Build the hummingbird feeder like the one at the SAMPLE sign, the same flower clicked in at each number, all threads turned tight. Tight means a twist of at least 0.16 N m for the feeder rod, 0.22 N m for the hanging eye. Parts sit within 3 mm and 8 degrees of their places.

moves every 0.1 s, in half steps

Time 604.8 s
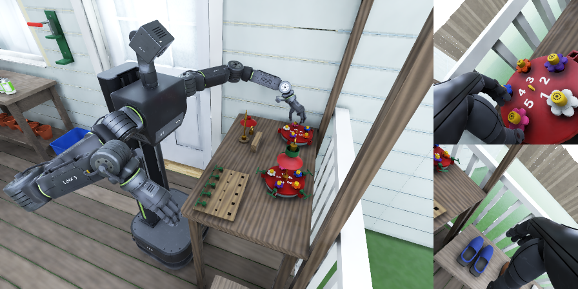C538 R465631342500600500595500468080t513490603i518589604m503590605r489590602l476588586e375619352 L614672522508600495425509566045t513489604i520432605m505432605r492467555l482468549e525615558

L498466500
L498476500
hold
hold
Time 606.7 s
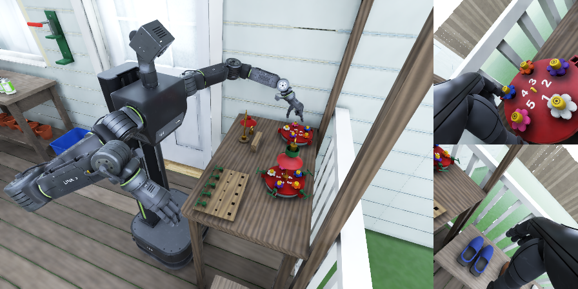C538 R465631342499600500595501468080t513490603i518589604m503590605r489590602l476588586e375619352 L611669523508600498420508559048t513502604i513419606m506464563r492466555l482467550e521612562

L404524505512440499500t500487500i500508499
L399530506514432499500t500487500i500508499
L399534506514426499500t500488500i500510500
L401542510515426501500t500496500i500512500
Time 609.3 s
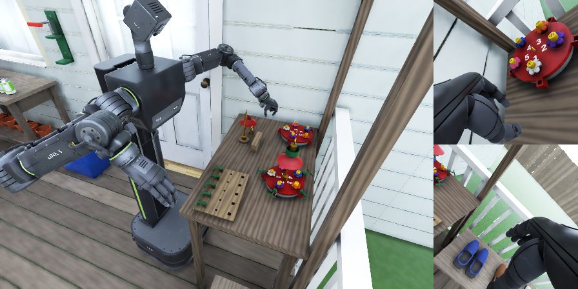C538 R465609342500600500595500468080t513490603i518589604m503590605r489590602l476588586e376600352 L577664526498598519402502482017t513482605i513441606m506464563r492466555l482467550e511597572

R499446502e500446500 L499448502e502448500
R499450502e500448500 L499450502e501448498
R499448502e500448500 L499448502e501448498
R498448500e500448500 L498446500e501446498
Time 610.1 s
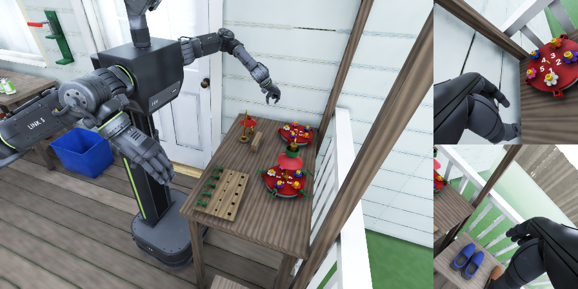C538 R465590342500600500595500468080t513490603i518589604m503590605r489590602l476588586e376581352 L577644526498598519402502482017t513482605i513441606m506464563r492466555l482467550e511577572

R498446500e500446500 L498446500e502446500
R498446500e502446500 L498446500e502446500
R498446500e500446500 L498446500e502446500
R499444502e500444500 L498444500e502446500
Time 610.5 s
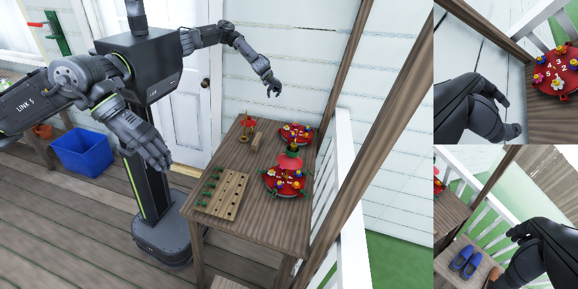C538 R465580342500600500595500468080t513490603i518589604m503590605r489590602l476588586e376571352 L577635526498598519402502482017t513482605i513441606m506464563r492466555l482467550e511568572

R499446502e500444500 L499446502e502446500
R499444502e500444500 L499444502e502446500
R496448501e500446500 L499448502e501446498
R496454501e498450500 L498454500e503446497
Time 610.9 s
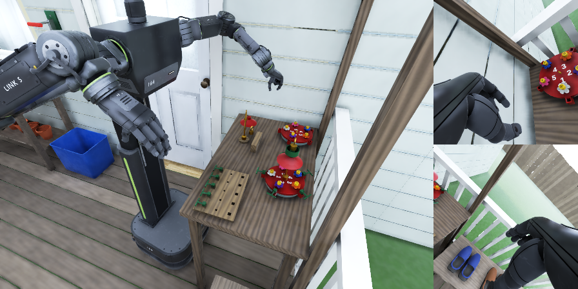C538 R465571342500600500595500468080t513490603i518589604m503590605r489590602l476588586e376561352 L577625526498598519402502482017t513482605i513441606m506464563r492466555l482467550e511558572

R498464500e499458502 L498464500e505452497
R498474500e498470500 L498474500e505466497
hold
hold
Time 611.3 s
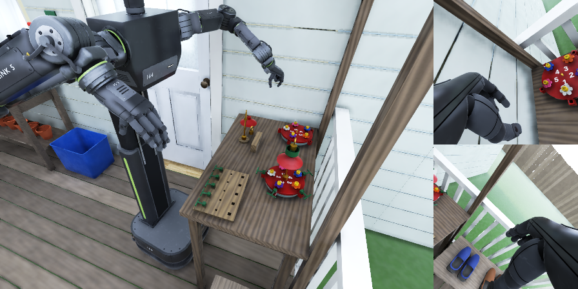C538 R465567342500600500595500468080t513490603i518589604m503590605r489590602l476588586e375555352 L577621526498598519402502482017t513482605i513441606m506464563r492466555l482467550e511551571

L498496500
hold
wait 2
B500499498
B501496490
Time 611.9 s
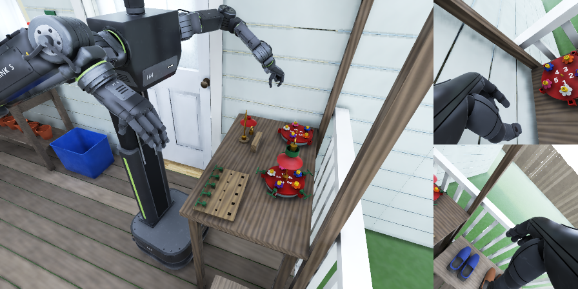C538 R464567342500600500594500467080t513490603i518589604m503590605r489590602l476588586e375555352 L577621525498598519402502483017t513482605i513441606m506464563r492466555l482467550e512551571

B503490478
B504484464
B505478452
B507474442
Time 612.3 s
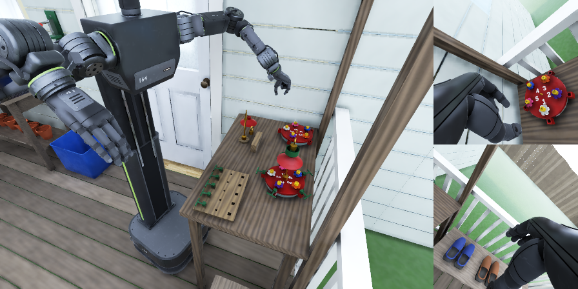C538 R446566330499600500590501456080t513490603i518589604m503590605r489590602l476588586e361555351 L580621499501598519400502495017t513482605i513441606m506464563r492466555l482467550e519551555

B508470435
B507468429
B507466426
B507466425
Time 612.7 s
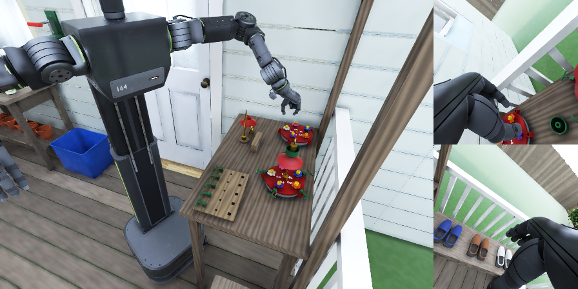C538 R410567315500600500578501438080t513490603i518589604m503590605r489590602l476588586e332555353 L577621451505598518401502516017t513482605i513441606m506464563r492466555l482467550e529551520

B507467426
R497498502 B507469430
B507472438
B506476447
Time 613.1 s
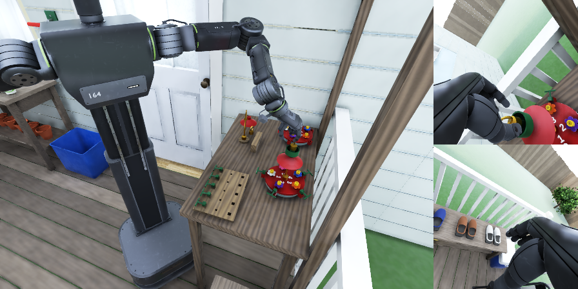C538 R373567307500600501564500423080t513490603i518589604m503590605r489590602l476588586e305555362 L565621407509598517407502536017t513482605i513441606m506464563r492466555l482467550e532551483

B505481458
B504486470
B502492483
hold
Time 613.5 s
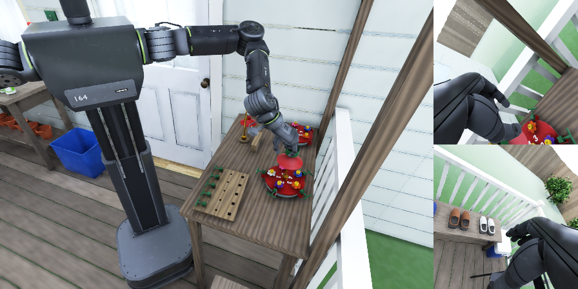C538 R359567307500600500558500419080t513490603i518589604m503590605r489590602l476588586e293555367 L557621391510598517410502543017t513482605i513441606m506464563r492466555l482467550e531551466

hold
hold
hold
hold
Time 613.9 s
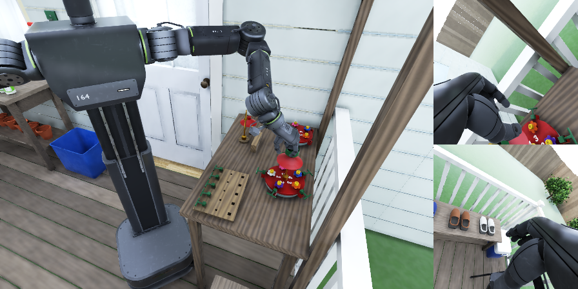C538 R360566307500600500558500419080t513490603i518589604m503590605r489590602l476588586e293555367 L558621392510598516410502543017t513482605i513441606m506464563r492466555l482467550e531551466

hold
hold
hold
hold
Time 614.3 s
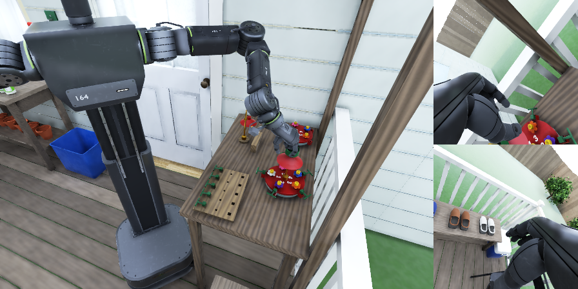C538 R360567307500600500558500419080t513490603i518589604m503590605r489590602l476588586e293555367 L558621392510598516410502543017t513482605i513441606m506464563r492466555l482467550e531551466

E501500
E514501
E539502
E572503
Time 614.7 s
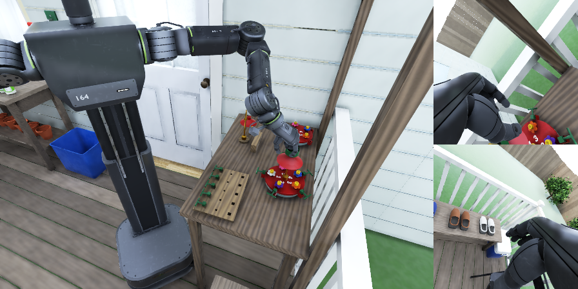C538 R360567307500600500558500419080t513490603i518589604m503590605r489590602l476588586e293555367 L558621392510598516410502543017t513482605i513441606m506464563r492466555l482467550e531551466

E604504
E629504
E643505
E644505
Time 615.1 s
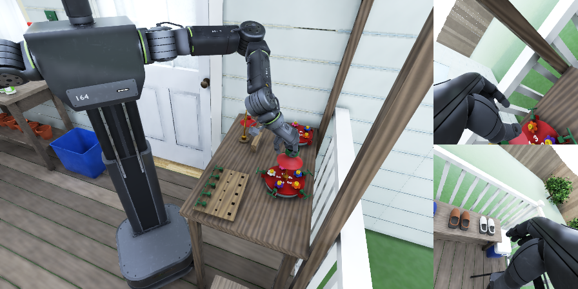C538 R360566307500600500558500419080t513490603i518589604m503590605r489590602l476588586e293555367 L558621392510598516410502543017t513482605i513441606m506464563r492466555l482467550e531551466

E633505
E611504
E578503
hold
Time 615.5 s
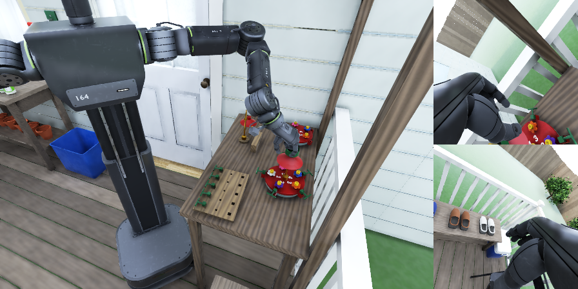C538 R360567307500600500558500419080t513490603i518589604m503590605r489590602l476588586e293555367 L558621392510598516410502543017t513482605i513441606m506464563r492466555l482467550e531551466

hold
hold
hold
hold
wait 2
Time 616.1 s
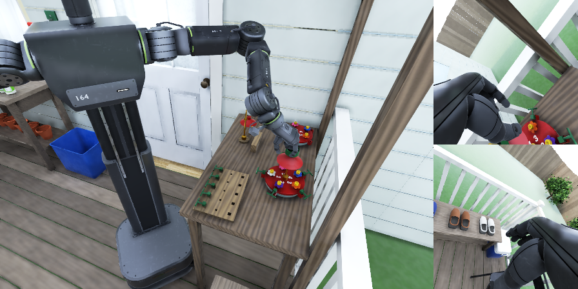C538 R360567307500600500558500419080t513490603i518589604m503590605r489590602l476588586e293555367 L558621392510598516410502543017t513482605i513441606m506464563r492466555l482467550e531551466

L485514515505488505500
L472530527511474513500
L457548542516458523500
L449558550519448530500
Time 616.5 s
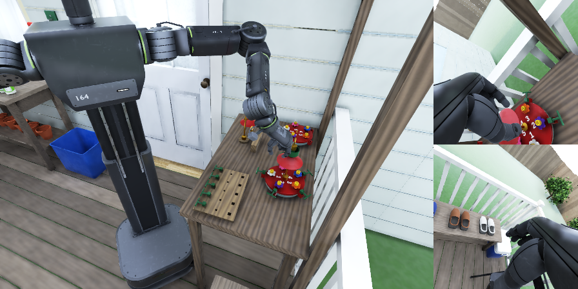C538 R360566307500600500558500419080t513490603i518589604m503590605r489590602l476588586e293555367 L552627397497597523404491526017t513482605i513441606m506464563r492466555l482467550e532551464

L440566558519440535500
L436572565517438534500
L433576568513436527500
L430580572512434518500
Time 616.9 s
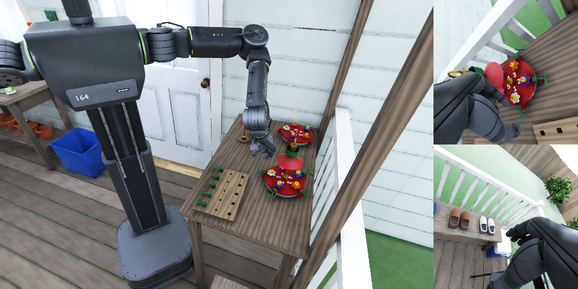C538 R360567307500600500558500419080t513490603i518589604m503590605r489590602l476588586e293555367 L540640408469592526405472486017t513482605i513441606m506464563r492466555l482467550e533553459

L427580573511434513500
L427580573511434512500e502520480
L427580573511434512500e501520482
L428580571512434510500
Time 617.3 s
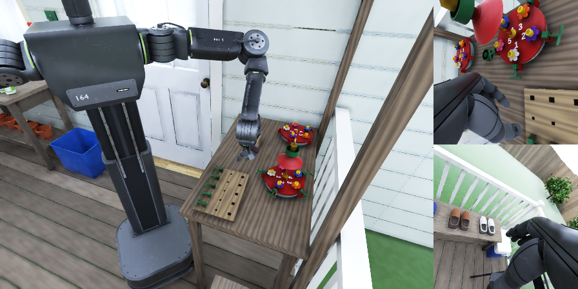C538 R360567307500600500558500419080t513490603i518589604m503590605r489590602l476588586e293555367 L526655421454587516421468448017t513482605i513441606m506464563r492466555l482467550e533556457

L428582571515436504500
L429580569521436498500e497544474
L429578567526438495500
L435572563526442495500e491558474
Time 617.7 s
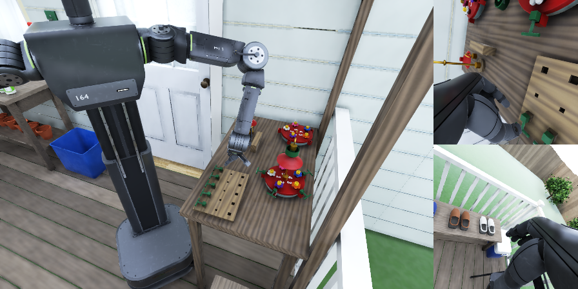C538 R360566307500600500558500419080t513490603i518589604m503590605r489590602l476588586e293555367 L513670433450586508448478417017t513482605i513441606m506464563r492466555l482467550e532564452

L447558549524454496500e489552478
L461542537519466499500
L477524523510480501500
hold
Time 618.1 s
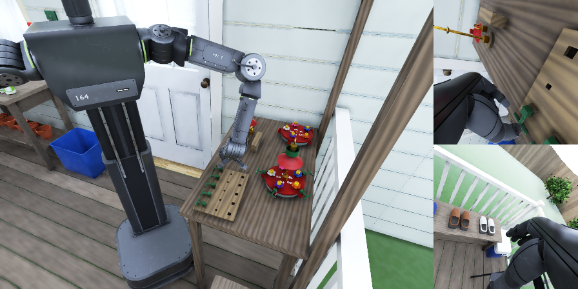C538 R360567307500600500558500419080t513490603i518589604m503590605r489590602l476588586e293555367 L507677439449586507466488407017t513482605i513441606m506464563r492466555l482467550e531571449

L497502503500498500500
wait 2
L502514501
L502530501
L502540501
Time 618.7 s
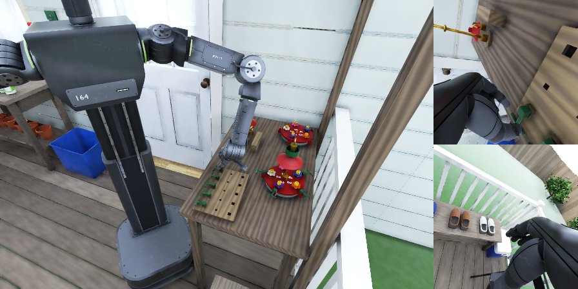C538 R360567307500600500558500419080t513490603i518589604m503590605r489590602l476588586e293555367 L507680438449586507466488407017t513482605i513441606m506464563r492466555l482467550e530573447

L502536501
L502524501
L499510502
hold
